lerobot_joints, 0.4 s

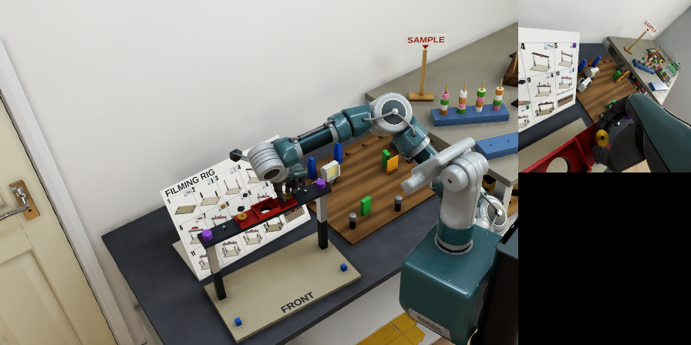R joints 132 -1 -115 76 114 -110 140, 512 38 1052, 0 1 -100, 19 -98 -1, 25, tips 14 26 124, 24 65 125, 6 67 126, -10 43 56, -22 42 51. Torso joints 559. Base. Camera -286 852 2085, 57 -52 -64, -73 -67 -11
{"j1.pos": 132.3, "j2.pos": -0.7, "j3.pos": -114.8, "j4.pos": 76.1, "j5.pos": 114.3, "j6.pos": -110.2, "j7.pos": 139.8, "grip.pos": 26, "thumb_x.pos": 14.0, "thumb_y.pos": 25.6, "thumb_z.pos": 124.0, "index_x.pos": 23.7, "index_y.pos": 64.7, "index_z.pos": 124.9, "middle_x.pos": 6.4, "middle_y.pos": 67.1, "middle_z.pos": 125.7, "ring_x.pos": -10.0, "ring_y.pos": 42.9, "ring_z.pos": 55.7, "little_x.pos": -21.8, "little_y.pos": 41.7, "little_z.pos": 50.7, "t1.pos": 558.7, "forward.pos": 0.0, "left.pos": 0.0, "turn_left.pos": 0.0}

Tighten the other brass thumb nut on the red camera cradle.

{"j1.pos": 133.6, "j2.pos": 13.8, "j3.pos": -107.9, "j4.pos": 97.9, "j5.pos": 95.9, "j6.pos": -89.9, "j7.pos": 105.3, "grip.pos": 34, "thumb_x.pos": 15.0, "thumb_y.pos": 22.7, "thumb_z.pos": 124.0, "index_x.pos": 23.7, "index_y.pos": 69.0, "index_z.pos": 124.9, "middle_x.pos": 6.4, "middle_y.pos": 70.4, "middle_z.pos": 125.6, "ring_x.pos": -10.0, "ring_y.pos": 40.6, "ring_z.pos": 63.4, "little_x.pos": -21.4, "little_y.pos": 39.6, "little_z.pos": 57.1, "t1.pos": 558.5, "forward.pos": 0.0, "left.pos": 0.0, "turn_left.pos": 0.0}
